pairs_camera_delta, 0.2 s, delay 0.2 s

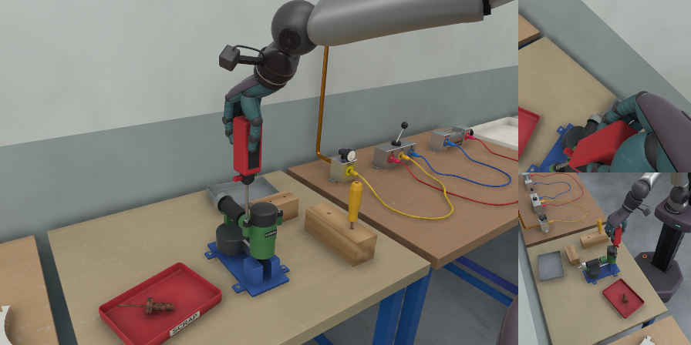R -30 -60 732, -2 90 43, -60 -35 71, 36, tips 14 21 124, 22 71 125, 4 72 125, -12 72 121, -28 67 110. Camera 1455, 2 -91 -42

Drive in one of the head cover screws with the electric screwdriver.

position x=+1 y=+5 z=+3 rotation rx=-0.1 ry=+0.2 rz=-0.2 grip=-15 thumb thumb_x=+3 thumb_y=+40 thumb_z=-15 index index_x=-1 index_y=-22 index_z=-7 middle middle_x=+1 middle_y=-11 middle_z=-3 ring ring_x=+0 ring_y=-6 ring_z=-1 little little_x=+0 little_y=+0 little_z=+0
